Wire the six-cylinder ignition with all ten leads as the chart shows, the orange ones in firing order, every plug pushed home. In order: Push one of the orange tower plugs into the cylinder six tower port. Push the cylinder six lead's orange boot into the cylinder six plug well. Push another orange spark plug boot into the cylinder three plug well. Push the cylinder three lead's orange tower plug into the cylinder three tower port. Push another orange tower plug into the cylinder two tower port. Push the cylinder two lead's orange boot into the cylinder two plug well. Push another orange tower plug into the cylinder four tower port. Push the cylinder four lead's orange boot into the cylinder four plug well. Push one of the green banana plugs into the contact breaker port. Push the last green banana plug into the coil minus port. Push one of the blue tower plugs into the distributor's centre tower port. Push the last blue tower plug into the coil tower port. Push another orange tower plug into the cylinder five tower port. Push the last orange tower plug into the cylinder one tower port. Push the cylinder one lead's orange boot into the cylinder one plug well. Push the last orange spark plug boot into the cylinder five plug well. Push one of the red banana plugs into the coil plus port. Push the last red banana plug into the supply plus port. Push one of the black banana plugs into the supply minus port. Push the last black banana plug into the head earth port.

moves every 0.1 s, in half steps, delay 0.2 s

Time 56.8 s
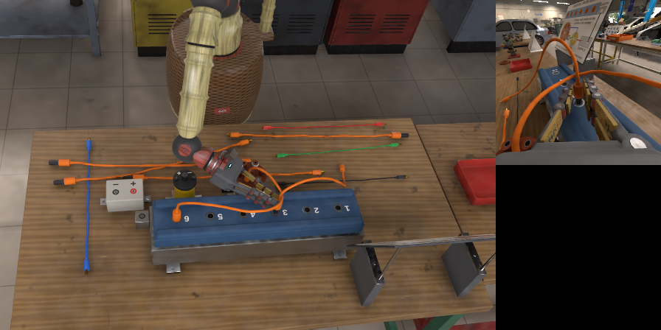C551 R552811469589528464463499407021e499717568

R502508504
R502512504
R501516502
R501514502
R502514504
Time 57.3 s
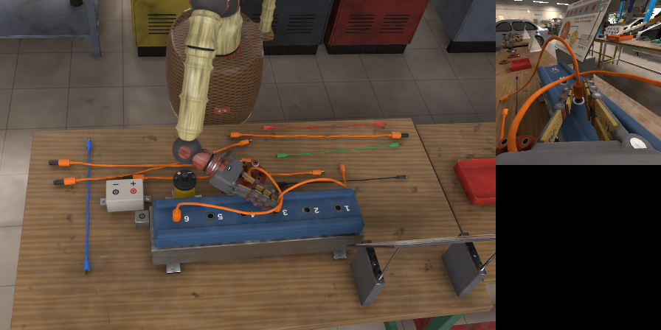C551 R552813469589527464463498407021e499718567

R504518503
R504522503
R504524503
R504526503
R504524503
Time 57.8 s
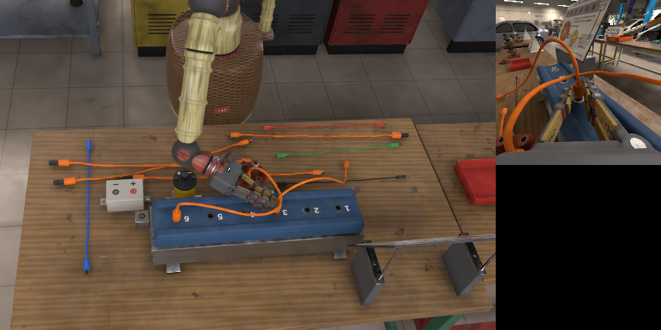C551 R552815469590526464463498407021e499720566

R504522503
R504522503
R502526504
R502530504
R504536503
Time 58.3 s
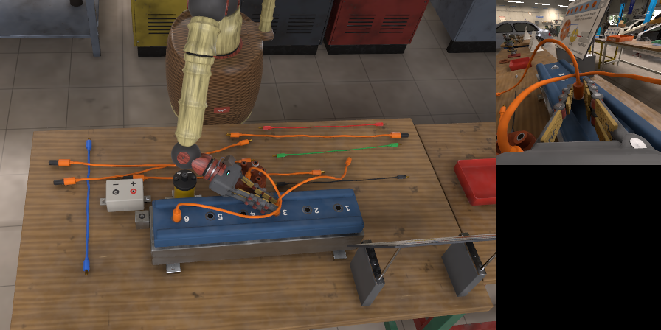C551 R552817469590525464463498407021e498722564

R504540503
R504540503
R500498500500500500500
hold
hold
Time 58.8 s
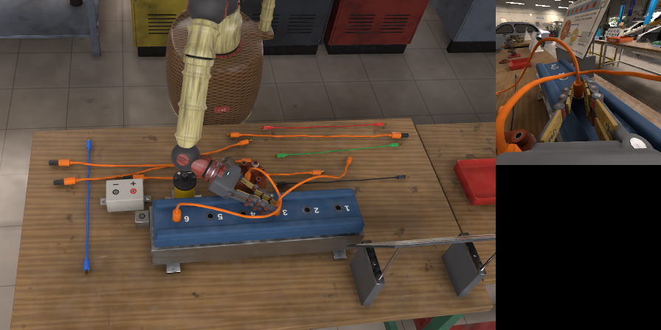C551 R552818469590524464463498407021e498724563

hold
hold
hold
R501496502
R501494502
hold
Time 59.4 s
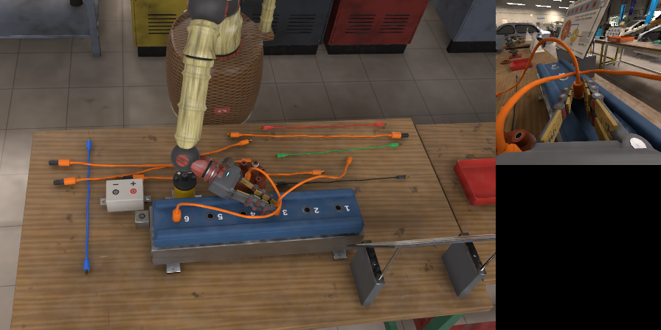C551 R552818469590525465464499407021e498724564

hold
R501494502497500499510
R500494500499500498508
hold
hold
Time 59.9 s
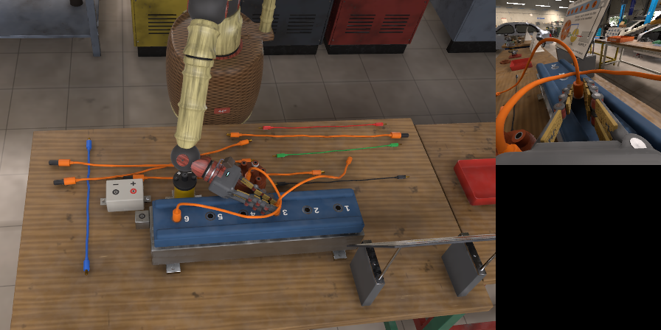C551 R552818469590524465464498407021e498723564

hold
hold
hold
hold
hold
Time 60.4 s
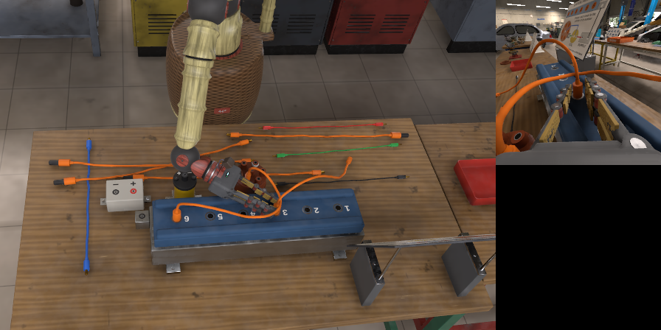C551 R552818469590524465464499407029e498723564

hold
R498496505
R494494505
R485488510498500501500
R474482515497500504500
R464472522491496509513
R458458528480492514500
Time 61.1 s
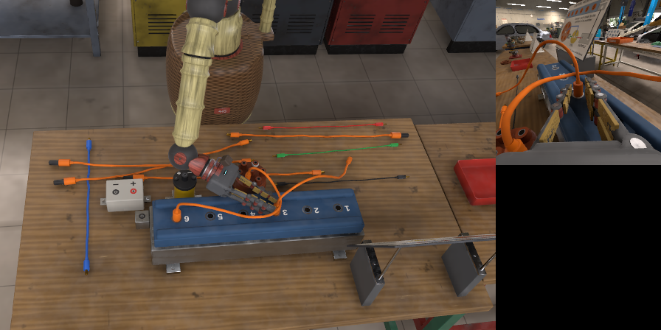C551 R549817470590524464464498407029e497722565

R458442537470486524500
R463428546461480533500
R471420553453474539500
R478418558448468544500
R489422564446464545500
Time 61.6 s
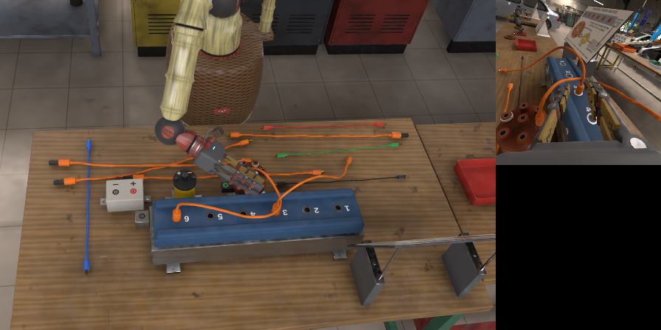C551 R538803479588534467478467408041e493709576

R503428568448462544500
R520440571452458542500
R536454571454454541500
R552472568456448538500
R564488564460444536500
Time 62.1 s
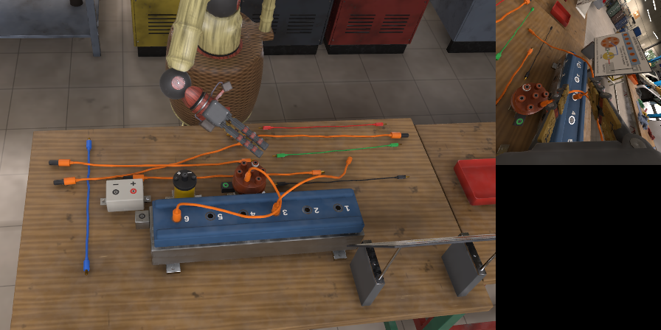C551 R538785497581553474527427437042e498691598

R570502559463442532500
R574512554464440531500
R573520548465438529500
R573522544466436526500
R573528539467434523500
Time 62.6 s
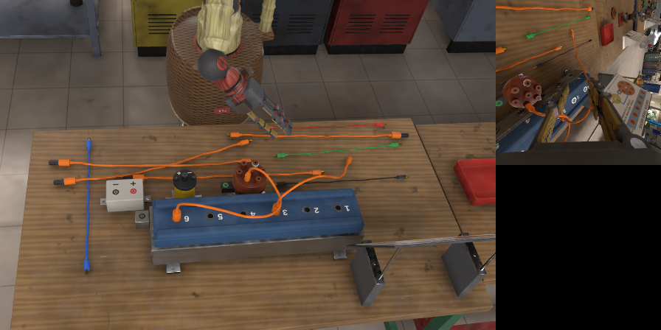C551 R554785511572569490567427486042e508685610

R573530537469434522500
R572534536470434520500
R570534532469434518500
R567536531471434517500
R567538531472432516500
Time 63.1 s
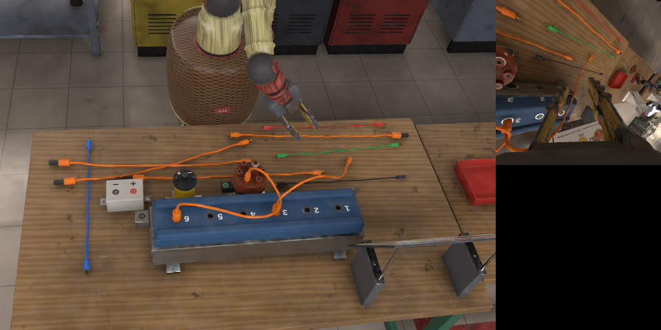C551 R576795523554584507566452557042e518686609

R566538529473432513500
R565540528475432513500
R564540526475430513500
R564542526475430513500
R564542526477430512500
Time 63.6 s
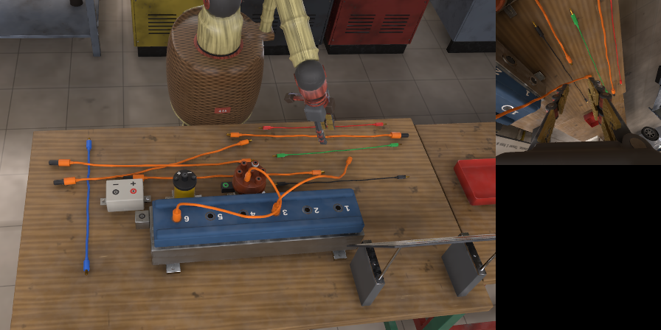C551 R595806530534593514519479596042e530690605

R564544528479430511500
R563546527479430508500
R561546528480428510500
R561546528480428510500
R559550528482430509500
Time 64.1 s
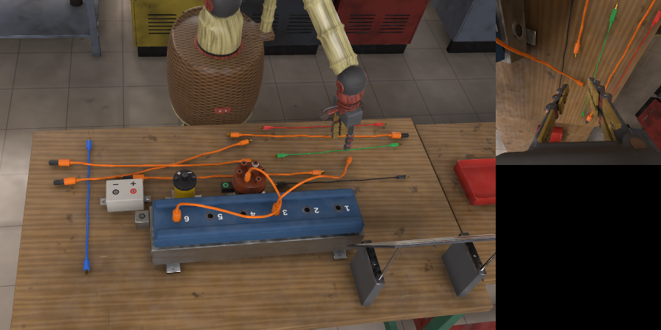C551 R613820537515598510454498589042e545697602

R550552528485436510500
R541554524488446508500
R530550519491460504500
R515546512495476503500
R505536506496488502500
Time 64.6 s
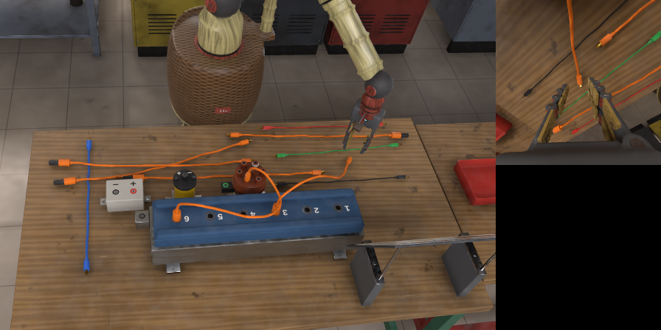C551 R627835544501600502412500547042e560706603

R499524503
R499512503499500498500
hold
hold
hold
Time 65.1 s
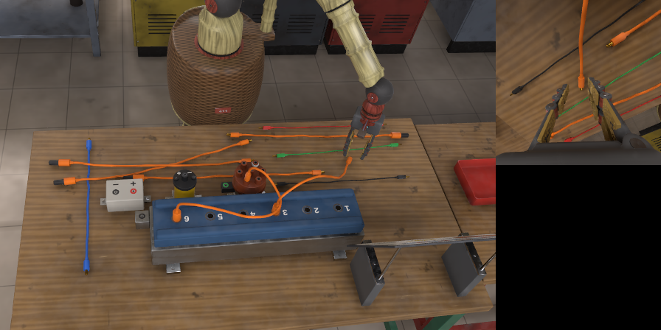C551 R629843545500600500408500539042e565711602

R494500501500500500482
R493506499500502500500
R491510500
R490514498498504501500
R488516499
R491516500498502501500
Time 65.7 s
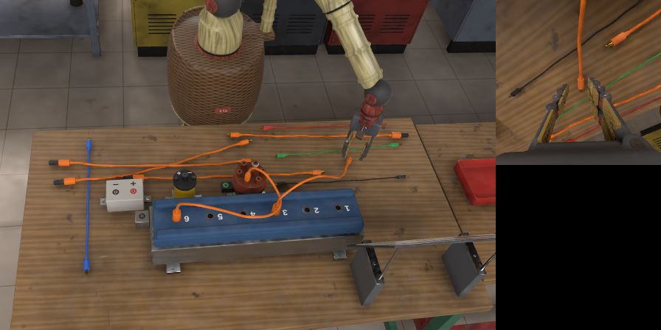C551 R628845545500600500408500540042e565711601

R496516500
R498518501
R496514502
R496508502
hold
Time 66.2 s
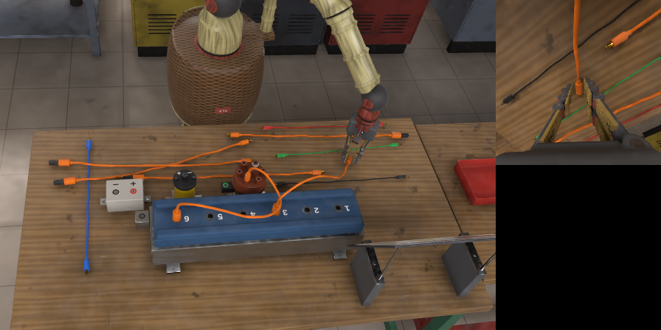C551 R627850544499600499409500542024e566714600

R498498501
R498496501499500498476
hold
R498496501500500500500
hold
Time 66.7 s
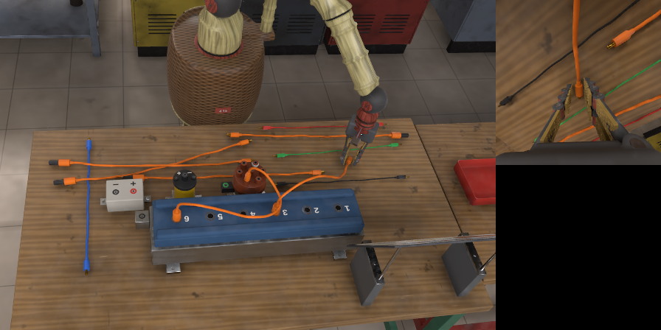C551 R627852544500600498409500542024e566715599

hold
hold
hold
hold
hold
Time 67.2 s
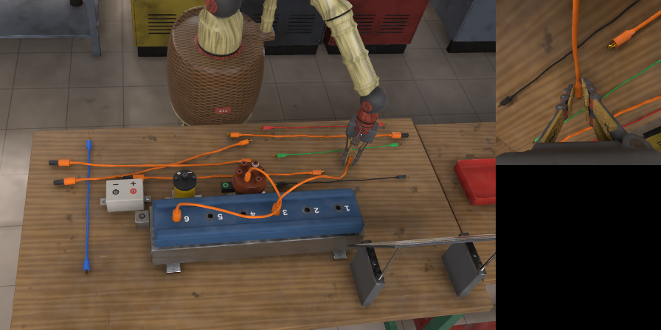C551 R627852544500600499409500542016e567715599

hold
hold
hold
R496488502
R496476502
R490462498496502502500
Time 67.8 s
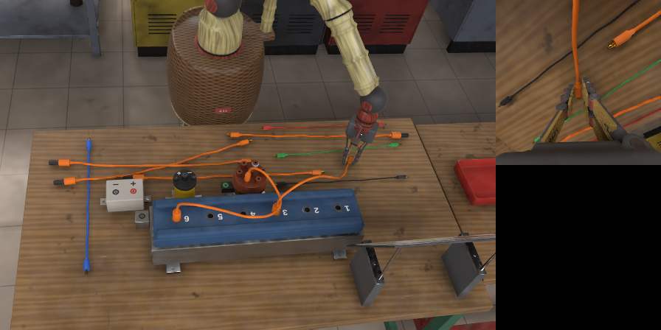C551 R627852544500600498409500542015e567715599

R480452492494504505500
R462440483488508513500
R442432469479512522500
R418430456470518529500
R402430448463522534500
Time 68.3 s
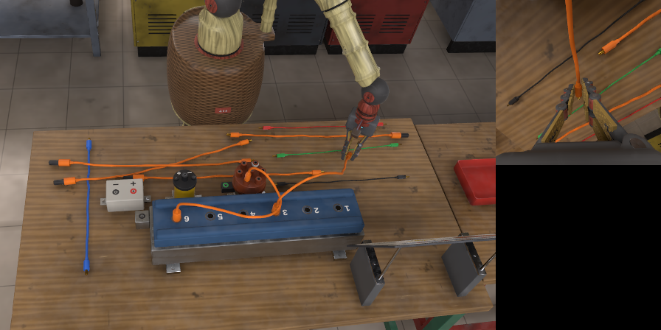C551 R623842542495600493411499545015e563709603

R393430444461524538500
R389428439460524540500
R386430439458524541500
R386434439458524541500
R384440439458524541500
